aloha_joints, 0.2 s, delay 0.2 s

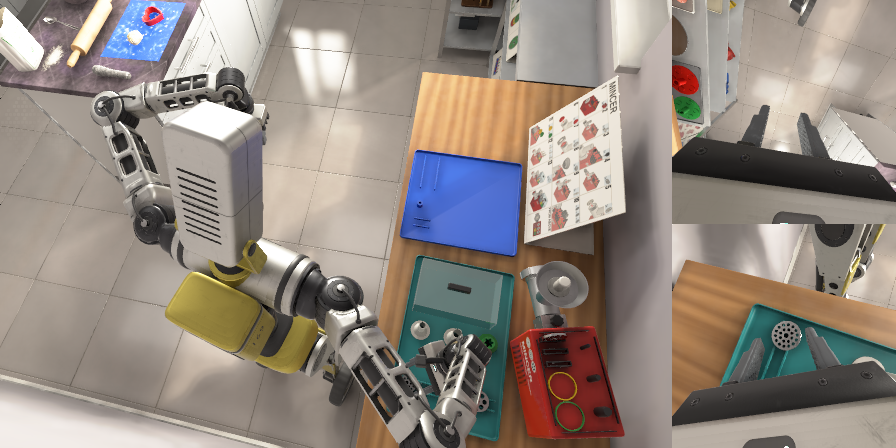R joints 68 127 -114 121 -78 77 31, 21 -420 917, -40 42 -82, 73 68 0, 58. L joints 114 52 -98 113 -72 94 -103, 389 204 1125, 0 0 -100, -27 96 0, 40. Torso joints 475. Base. Camera -113 -379 2076, 34 25 -90, 43 -90 -9
[1.984, 0.913, -1.705, 1.979, -1.263, 1.649, -1.806, 0.37, 1.188, 2.222, -1.982, 2.119, -1.356, 1.343, 0.544, 0.53, 0.475, 0.000, 0.000, 0.000]

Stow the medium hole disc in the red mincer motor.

[1.983, 0.912, -1.705, 1.978, -1.263, 1.648, -1.806, 0.37, 1.191, 2.195, -2.039, 2.108, -1.377, 1.288, 0.546, 0.53, 0.475, 0.000, 0.000, 0.000]
